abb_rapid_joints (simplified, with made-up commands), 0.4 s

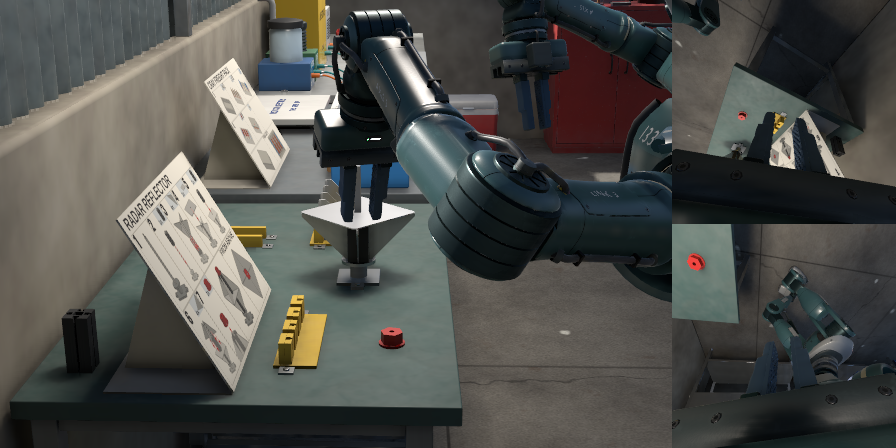R joints 111 61 -81 106 -50 110 102, 345 -245 353, -23 24 -94, -70 -71 -1, 17. L joints 123 69 -94 115 113 -90 0, 399 258 342, 22 -26 -94, 76 65 0, 22. Torso joints 386. Base. Camera -92 1264 664, 44 -85 -29, -89 -46 -2
T_ROB_R: MoveAbsJ [111.2,61.3,-80.6,106.4,-50.2,110.0,102.5], v10, fine, tool0;
T_ROB_R: g_MoveTo 16.5;
T_ROB_L: MoveAbsJ [123.4,69.4,-93.8,115.0,113.4,-89.9,-0.5], v10, fine, tool0;
T_ROB_L: g_MoveTo 22.0;
Set_torso [386.1];
Set_base [0.0,0.0,0.0];

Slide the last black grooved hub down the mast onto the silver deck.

T_ROB_R: MoveAbsJ [111.2,61.2,-80.6,106.4,-50.1,110.1,102.6], v100, fine, tool0;
T_ROB_L: MoveAbsJ [123.4,69.5,-93.7,115.1,113.4,-89.8,-0.5], v100, fine, tool0;
Set_base [6.2,67.0,-6.9];
